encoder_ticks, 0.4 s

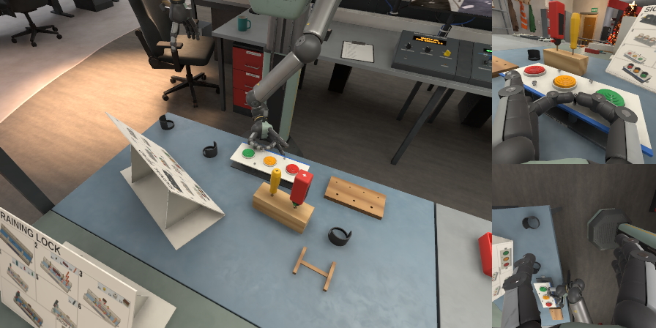R joints 128 53 -123 123 -77 18 -24, 444 -276 317, 0 1 -100, -100 -1 0, 126, tips 0 -73 145, 23 71 147, 0 71 147, -23 71 147. L joints 60 4 -126 58 -65 -94 -67, 647 202 63, 88 47 -7, 47 -88 2, 2, tips 0 12 129, 23 -87 142, 0 -8 131, -23 -78 145. Torso joints 833. Base. Camera 1344 444 759, -62 -28 -73, -44 90 2
3505,2649,651,3451,1176,2250,1772,126,0,-73,145,23,71,147,0,71,147,-23,71,147,2735,2099,610,2712,1309,981,1286,2,0,12,129,23,-87,142,0,-8,131,-23,-78,145,833,0,0,2048

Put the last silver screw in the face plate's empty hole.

3505,2649,651,3451,1176,2250,1772,126,0,-73,145,23,71,147,0,71,147,-23,71,147,2733,2096,606,2708,1312,984,1286,0,0,9,127,23,-89,140,0,-1,127,-23,-78,145,833,0,0,2048
